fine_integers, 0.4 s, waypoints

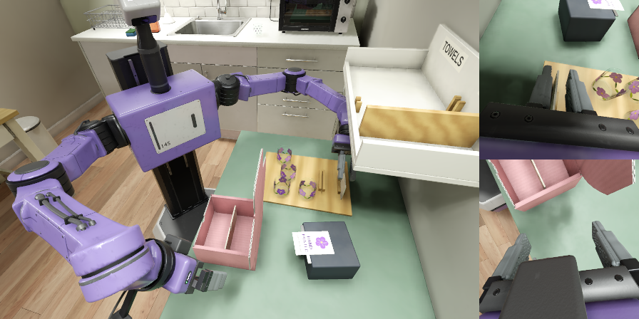R 615 -178 949, -9 42 -90, 87 47 14, 94. L 599 323 870, 54 -63 -56, -76 -65 0, 24. Base. Camera 838 -204 1418, -62 39 -68, 58 82 -6
61506,-17829,94861,-14004,-24377,-4728,9400,59909,32262,86999,22509,-10402,11885,2371,0,0,0

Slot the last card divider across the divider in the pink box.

61509,-17838,94854,-14004,-24376,-4729,9400,59108,33176,85053,23273,-10774,10932,2371,1,0,0
